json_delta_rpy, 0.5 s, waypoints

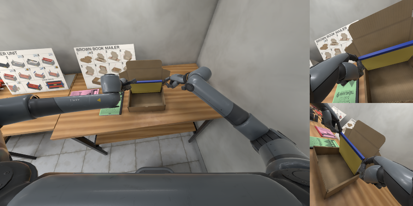R 599 -102 147, 5 20 -98, 80 58 16, 0, tips 35 78 95, 30 112 120, 6 40 65, -13 37 60. L 564 159 157, 9 -21 -97, -94 -35 -1, 0, tips 35 -78 94, 29 -109 121, 6 -40 65, -13 -37 59. Base. Head 0 54. Camera 125 0 647, 59 0 -81, 0 -100 0

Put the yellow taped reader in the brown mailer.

{"right": {"position": {"x": -13.4, "y": 11.1, "z": -36.3}, "rotation": {"roll": 0.6, "pitch": -0.5, "yaw": 2.3}, "thumb": {"thumb_x": 0.0, "thumb_y": 0.1, "thumb_z": 0.0}, "index": {"index_x": 2.0, "index_y": 15.3, "index_z": -8.9}, "middle": {"middle_x": 0.0, "middle_y": 0.0, "middle_z": -0.1}, "ring": {"ring_x": 0.0, "ring_y": -0.6, "ring_z": 0.6}}, "left": {"position": {"x": -10.6, "y": -11.7, "z": -36.9}, "rotation": {"roll": -0.5, "pitch": -0.7, "yaw": -3.4}, "thumb": {"thumb_x": 0.0, "thumb_y": 0.2, "thumb_z": 0.2}, "index": {"index_x": -0.5, "index_y": 5.2, "index_z": 2.0}, "middle": {"middle_x": 0.0, "middle_y": -0.2, "middle_z": 0.2}, "ring": {"ring_x": 0.2, "ring_y": 0.0, "ring_z": 0.8}}, "base": {"forward": -0.1, "left": 0.0, "turn_left": 0.0}}
